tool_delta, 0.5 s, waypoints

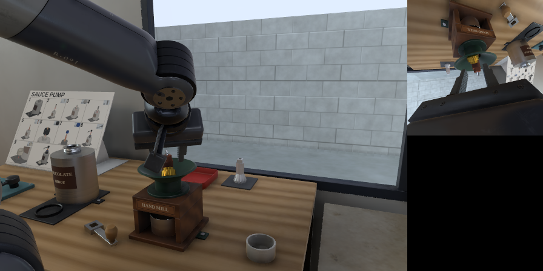R -73 173 556, -12 71 70, -98 1 -17, 38. Camera 1157, -1 23 97, 100 2 0

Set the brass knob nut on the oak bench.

R510500539499500501497
